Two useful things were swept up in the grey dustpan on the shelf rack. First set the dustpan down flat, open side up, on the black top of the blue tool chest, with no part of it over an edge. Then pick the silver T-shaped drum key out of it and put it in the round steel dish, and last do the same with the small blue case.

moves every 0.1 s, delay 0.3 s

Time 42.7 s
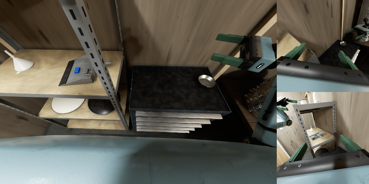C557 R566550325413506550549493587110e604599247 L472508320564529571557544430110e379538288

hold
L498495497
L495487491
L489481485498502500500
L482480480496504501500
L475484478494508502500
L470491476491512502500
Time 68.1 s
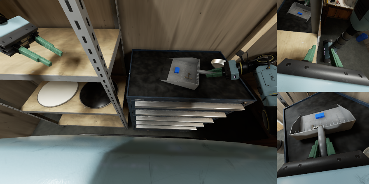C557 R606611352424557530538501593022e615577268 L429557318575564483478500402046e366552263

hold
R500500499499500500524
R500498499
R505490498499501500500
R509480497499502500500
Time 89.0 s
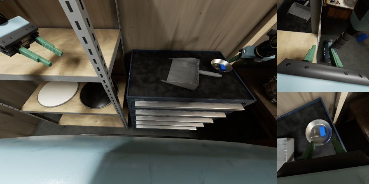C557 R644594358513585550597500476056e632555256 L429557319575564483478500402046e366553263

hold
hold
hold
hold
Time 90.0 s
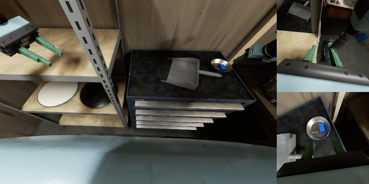C557 R643591354512586550597500476056e633553253 L429557319575564483478500402046e366552263

hold
hold
hold
hold
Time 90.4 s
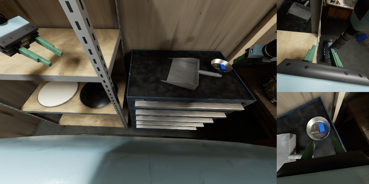C557 R643591354512586550597500476056e633553253 L429557319575564483478500402046e366552263

hold
hold
hold
hold
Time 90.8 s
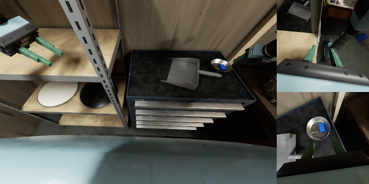C557 R643591354512586550597500476056e633553253 L429557319575564483478500402046e366552263

done
